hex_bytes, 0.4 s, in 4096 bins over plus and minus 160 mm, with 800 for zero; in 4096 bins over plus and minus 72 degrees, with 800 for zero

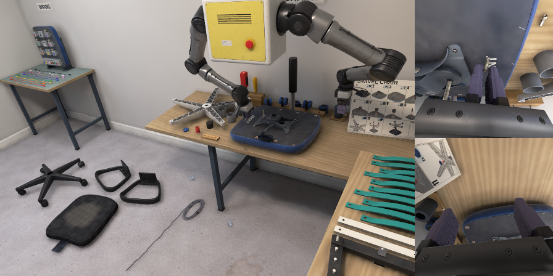R 604 811 1475, 0 100 -1, -54 -1 -84, 90. L 115 886 1648, 19 96 23, -67 -4 74, 10. Base. Camera 1640, -7 52 85, 99 14 0

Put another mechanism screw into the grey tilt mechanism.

80080080080080080009C8136F078B88E56F8A2EDF800800800
